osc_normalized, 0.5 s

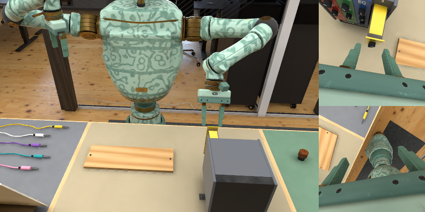R 298 -306 354, 0 -1 -100, -76 -64 0, 110. L 518 294 176, 50 -2 -86, -2 -100 1, 48. Base. Camera 1268 129 757, -82 -3 -56, -4 100 1

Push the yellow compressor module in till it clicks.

[0.000, 0.000, 0.000, 0.000, 0.000, 0.000, -1.00, -0.004, 0.001, 0.001, 0.003, -0.003, -0.001, 0.99, 0.000, 0.000, 0.000]
